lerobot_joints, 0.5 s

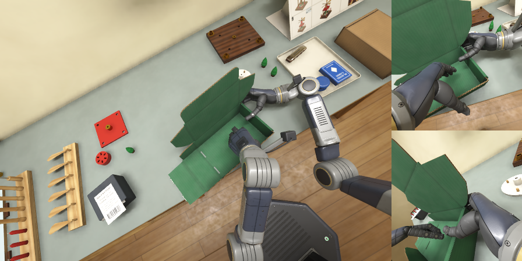R joints 10 39 18 65 68 -85 6, 609 -150 872, -7 98 -20, 100 8 0, 58, tips 27 10 124, 21 83 125, 4 83 125, -12 81 122, -28 82 109. L joints -19 47 -20 91 12 -99 45, 498 -97 869, -11 -33 -94, -99 9 9, 96, tips 15 12 123, 22 -106 124, 4 -106 125, -13 -107 122, -28 -104 102. Torso joints 441. Base. Camera 413 84 1484, 38 -9 -92, -62 -77 -18
{"right_j1.pos": 9.6, "right_j2.pos": 39.0, "right_j3.pos": 17.7, "right_j4.pos": 64.9, "right_j5.pos": 68.1, "right_j6.pos": -85.0, "right_j7.pos": 6.3, "right_grip.pos": 61, "right_thumb_x.pos": 26.6, "right_thumb_y.pos": 9.9, "right_thumb_z.pos": 124.5, "right_index_x.pos": 21.0, "right_index_y.pos": 83.3, "right_index_z.pos": 125.3, "right_middle_x.pos": 4.1, "right_middle_y.pos": 83.4, "right_middle_z.pos": 125.4, "right_ring_x.pos": -12.4, "right_ring_y.pos": 80.9, "right_ring_z.pos": 121.8, "right_little_x.pos": -27.9, "right_little_y.pos": 81.6, "right_little_z.pos": 109.0, "left_j1.pos": -18.5, "left_j2.pos": 47.4, "left_j3.pos": -20.2, "left_j4.pos": 91.1, "left_j5.pos": 11.8, "left_j6.pos": -98.5, "left_j7.pos": 45.5, "left_grip.pos": 100, "left_thumb_x.pos": 14.7, "left_thumb_y.pos": 12.0, "left_thumb_z.pos": 123.0, "left_index_x.pos": 21.6, "left_index_y.pos": -106.1, "left_index_z.pos": 124.1, "left_middle_x.pos": 3.6, "left_middle_y.pos": -106.0, "left_middle_z.pos": 124.9, "left_ring_x.pos": -12.9, "left_ring_y.pos": -107.0, "left_ring_z.pos": 121.8, "left_little_x.pos": -27.7, "left_little_y.pos": -104.3, "left_little_z.pos": 102.2, "t1.pos": 440.7, "forward.pos": 0.0, "left.pos": 0.0, "turn_left.pos": 0.0}

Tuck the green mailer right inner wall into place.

{"right_j1.pos": 9.4, "right_j2.pos": 38.5, "right_j3.pos": 18.1, "right_j4.pos": 63.8, "right_j5.pos": 68.8, "right_j6.pos": -84.5, "right_j7.pos": 4.3, "right_grip.pos": 58, "right_thumb_x.pos": 14.8, "right_thumb_y.pos": 10.9, "right_thumb_z.pos": 124.4, "right_index_x.pos": 20.7, "right_index_y.pos": 81.3, "right_index_z.pos": 125.2, "right_middle_x.pos": 4.1, "right_middle_y.pos": 81.6, "right_middle_z.pos": 125.4, "right_ring_x.pos": -12.4, "right_ring_y.pos": 80.3, "right_ring_z.pos": 121.8, "right_little_x.pos": -27.9, "right_little_y.pos": 80.4, "right_little_z.pos": 109.0, "left_j1.pos": -22.3, "left_j2.pos": 41.0, "left_j3.pos": -23.1, "left_j4.pos": 88.5, "left_j5.pos": 3.4, "left_j6.pos": -86.9, "left_j7.pos": 53.7, "left_grip.pos": 100, "left_thumb_x.pos": 14.6, "left_thumb_y.pos": 12.0, "left_thumb_z.pos": 123.0, "left_index_x.pos": 21.5, "left_index_y.pos": -106.2, "left_index_z.pos": 124.3, "left_middle_x.pos": 3.6, "left_middle_y.pos": -106.1, "left_middle_z.pos": 124.9, "left_ring_x.pos": -12.8, "left_ring_y.pos": -106.8, "left_ring_z.pos": 121.8, "left_little_x.pos": -27.6, "left_little_y.pos": -104.5, "left_little_z.pos": 102.2, "t1.pos": 440.3, "forward.pos": 0.1, "left.pos": 0.0, "turn_left.pos": 0.0}
